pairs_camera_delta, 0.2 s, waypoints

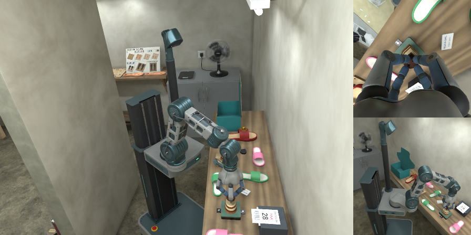R 257 360 1259, 11 86 50, 98 -2 -19, 21, tips 0 -20 156, 16 0 158, 0 20 156, -26 0 158. Base. Camera 1073, -11 -86 -50

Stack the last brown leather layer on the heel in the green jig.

position x=+1 y=+8 z=+4 rotation rx=-0.3 ry=+0.1 rz=+0.1 grip=-15 thumb thumb_x=+0 thumb_y=+14 thumb_z=-7 index index_x=-27 index_y=+0 index_z=-18 middle middle_x=+0 middle_y=-24 middle_z=-14 ring ring_x=+28 ring_y=+0 ring_z=-15 | base forward=+0 left=+0 turn_left=+0.0
